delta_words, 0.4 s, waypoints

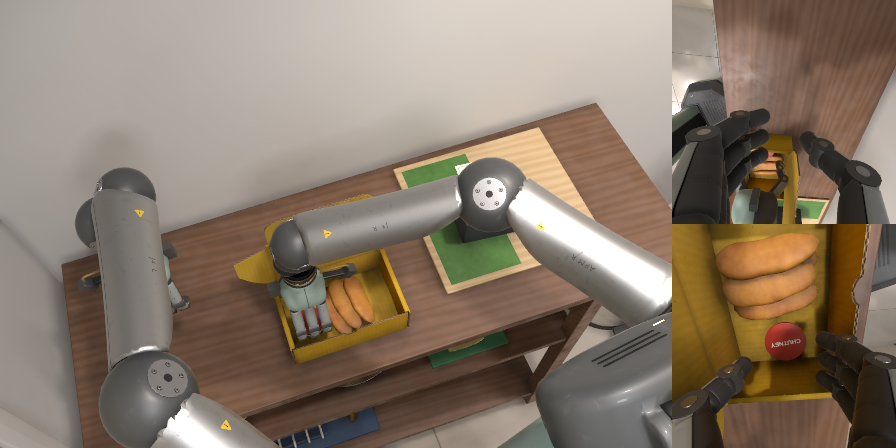R -123 1146 505, -1 100 0, 30 0 -95, 68, tips 0 -43 145, 23 40 146, 0 43 147, -23 40 146. L -339 992 475, 8 100 3, -33 0 94, 31, tips 0 25 145, 23 -23 146, 0 -23 146, -23 -23 146. Base. Camera 1226, -5 86 51, 100 6 0

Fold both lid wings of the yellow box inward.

R up 23 tipaway 0 close 2t500500500i500501500m500499500r500501500 L right 0t500500500i500500500m500500500r500500500 B500500500
